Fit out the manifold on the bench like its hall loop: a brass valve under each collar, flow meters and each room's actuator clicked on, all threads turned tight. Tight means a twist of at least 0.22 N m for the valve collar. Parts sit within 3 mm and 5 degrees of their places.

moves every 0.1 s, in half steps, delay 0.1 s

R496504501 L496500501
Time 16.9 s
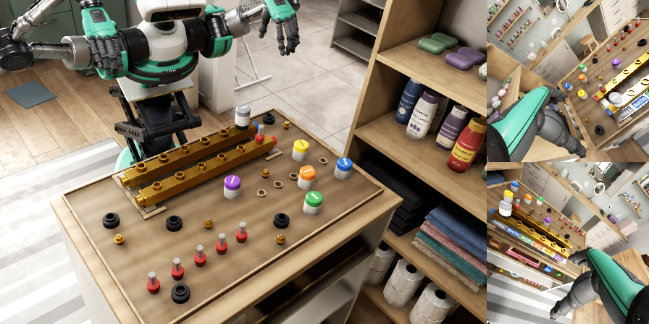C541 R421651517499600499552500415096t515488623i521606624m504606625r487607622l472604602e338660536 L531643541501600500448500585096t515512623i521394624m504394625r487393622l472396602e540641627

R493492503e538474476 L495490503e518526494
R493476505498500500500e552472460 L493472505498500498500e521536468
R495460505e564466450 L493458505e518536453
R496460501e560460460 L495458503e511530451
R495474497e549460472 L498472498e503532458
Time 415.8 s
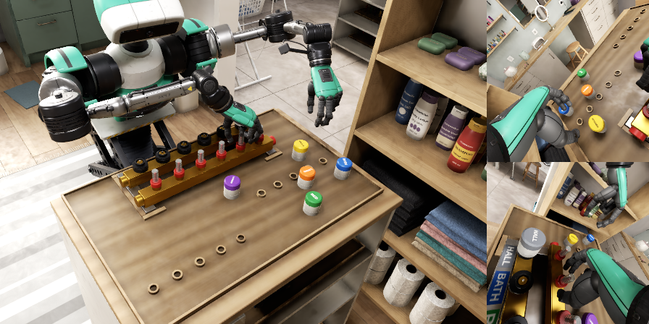C541 R511691489500600500598500518040t515519624i524574625m506574625r490541564l478540557e410652449 L562675497500600500470500595048t515484624i524422625m506422625r490460566l479461559e542657599

R498458502r500499501
R499434487500502500500t500494500i500506500m500506500r500499501
R495428464500506500500t500490500i500510500m500510500
R490452434500512500500l500499500
R485492407500516500500e466496488
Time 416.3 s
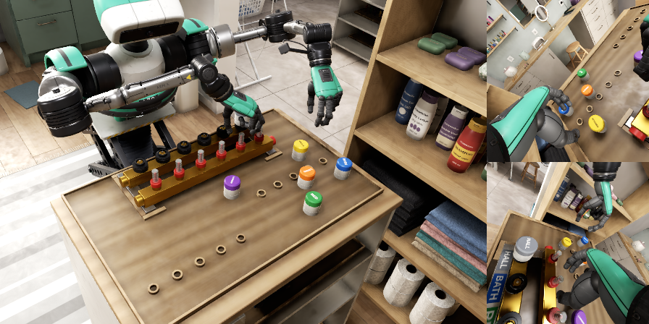C541 R511680487500600500599500516050t515514624i524579625m506579625r490540566l479540559e409649450 L563675498500600500470500595048t515484624i524422625m506422625r490460566l479461559e542657599

R486530397500516500500
R485550399500516500500
R488558415500514500500
R492556435500514500500
R494550460500510500500
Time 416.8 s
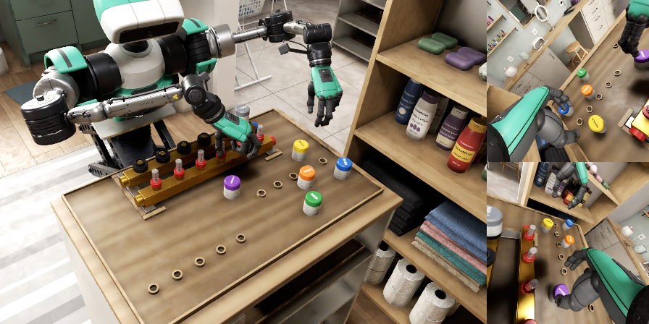C541 R507685463500600500600500503059t515510624i524584625m506584625r490540566l478539559e401653446 L562675497500600500470500595048t515484624i524422625m506422625r490460566l479461559e542657599

R496540479498508500500
R498526491
hold
hold
R500502502
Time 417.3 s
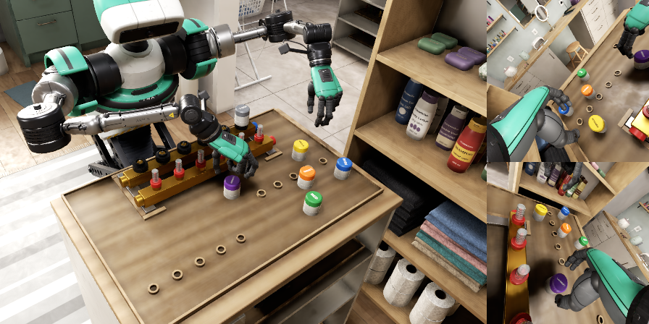C541 R506693457500600500600500497059t515509624i524584625m506584625r490540566l478539559e398657445 L562675497500600500470500595048t515484624i524422625m506422625r490460566l479461559e542657599

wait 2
R498520500
R498538498502500500500t500504500i500497500m500498500e494502499
R497546497t500510500i500491500m500492500e497510497
R498538498500500500500t500513500i500488500m500488500e498510498
R500526500t500511500i500488500m500488500e502508498
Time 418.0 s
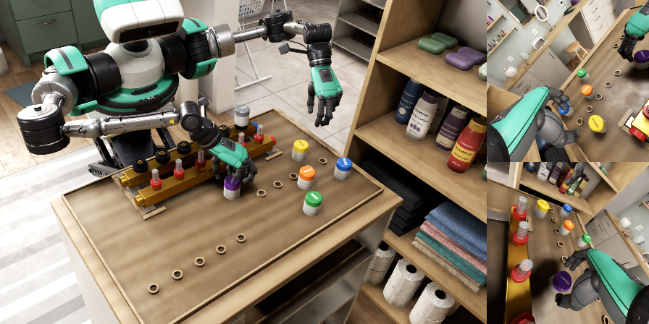C541 R506699457500600500600500497052t515513624i524580625m506581625r490540566l478539559e398658444 L562675497500600500470500595048t515484624i524422625m506422625r490460566l479461559e542657599

Ri500493500m500499500
Rt501511498i499497500m500497499r500500499
R498504502t503529491i498490497m500488496r500500497l501501498
Rt505544481i497480493m500479491
Ri498478493m500478491r500500497l501501497
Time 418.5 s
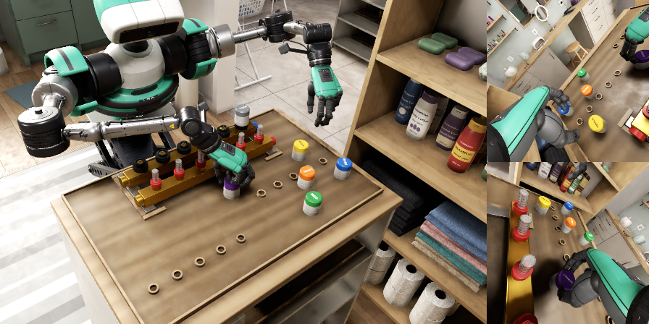C541 R506702457500600500600500497037t515522624i524573626m506575625r490540565l479539559e398660444 L562675497500600500470500595048t515484624i524422625m506422625r490460566l479461559e542657599

Rt505544480i497474492m499474490r500500497
Ri497474492l500500498
Rr500500497l500500498
hold
Rm501476491r500501497l500501498
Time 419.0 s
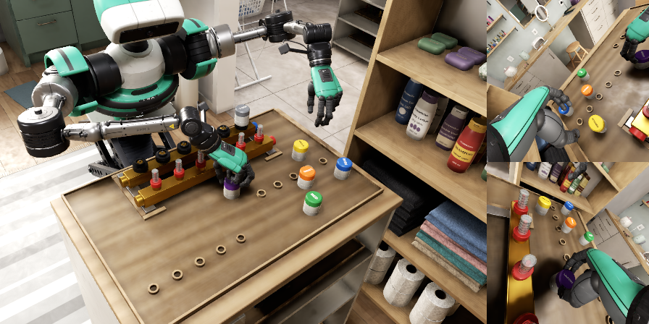C541 R506702457500600500600500497035t515523624i523572625m504573625r490540560l479540555e398660444 L562675497500600500470500595048t515484624i524422625m506422625r490460566l479461559e542657599

R498488500
R498460500r500501498l500501498
R492426500
R481400504e490456508
R462394506t505545479r500501499l500501499e476454507
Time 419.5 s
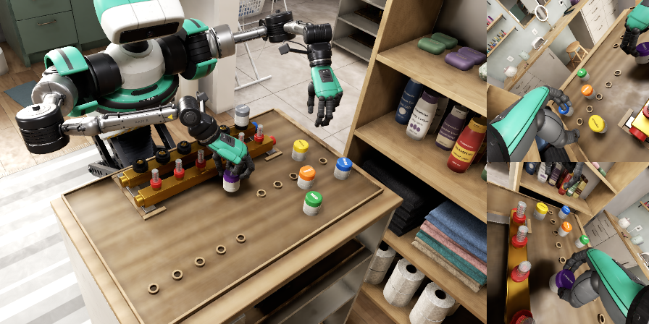C541 R505692457500600500600500497035t515523624i524572625m506573625r490541557l478541552e398657444 L563675497500600500470500595048t515484624i524422625m506422625r490460566l479461559e542657599

R441400508e458458505
R418418509e438468503
R402436509r499501499
R389460513
R383478511
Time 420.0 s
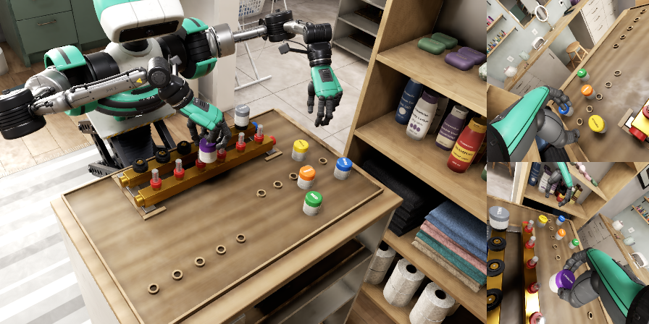C541 R487671459500600500600500497035t515523624i524572625m506573625r490542556l478542551e385649445 L562675497500600500470500595048t515484624i524422625m506422625r490460566l479461559e542657599

R381494511
R381508511
R382520513
R391530511
R408538509
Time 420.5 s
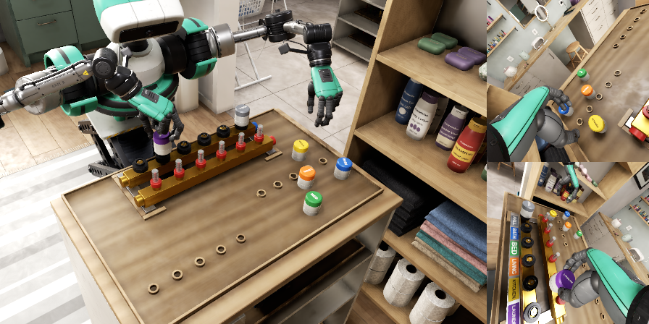C541 R458670462501600499600499497035t515523624i524572625m506573625r489543556l478542551e359655448 L562675497500600500470500595048t515484624i524422625m506422625r490460566l479461559e542657599

R429544507
R452542506
R474534505
R491522502
R498512500
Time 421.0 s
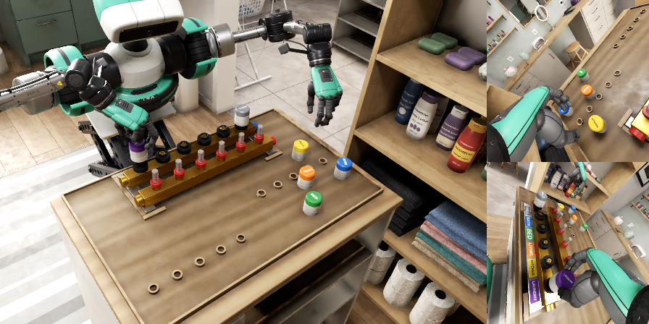C541 R445679464500600500600500497035t515523624i524572625m506573625r489543556l478542551e342663456 L562675497500600500470500595048t515484624i524422625m506422625r490460566l479461559e542657599

hold
hold
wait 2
R502506502
R502512502
R502514502
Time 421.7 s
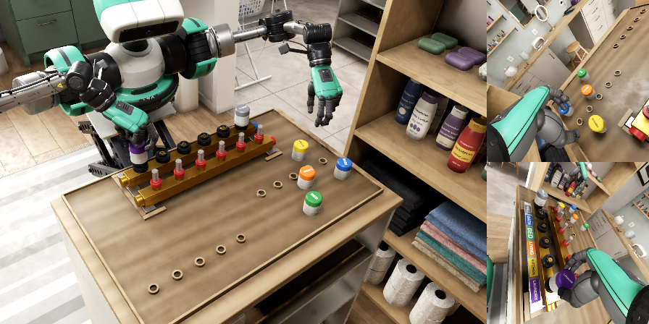C541 R445680464500600500600500497035t515523624i524572625m506573625r489543556l478542551e341663456 L562675497500600500470500595048t515484624i524422625m506422625r490460566l479461559e542657599

R500514500
R500514500
R500514500
R500510502
hold
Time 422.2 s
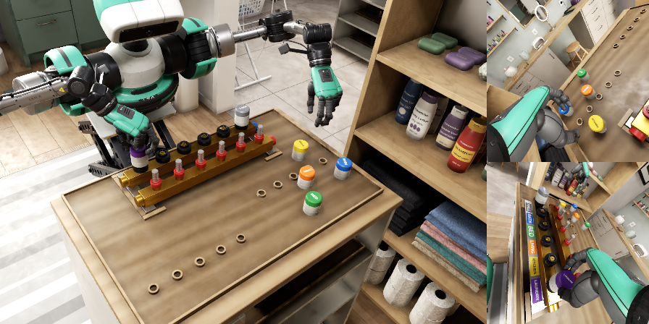C541 R445683464500600500600500497035t515523624i524572625m506573625r489543556l478542551e341664456 L562675497500600500470500595048t515484624i524422625m506422625r490460566l479461559e542657599

hold
R500502500
hold
R500506500t506547477i497474492m500475490
R500512500
R500520500t506548476i497473491m500474489
R500534500
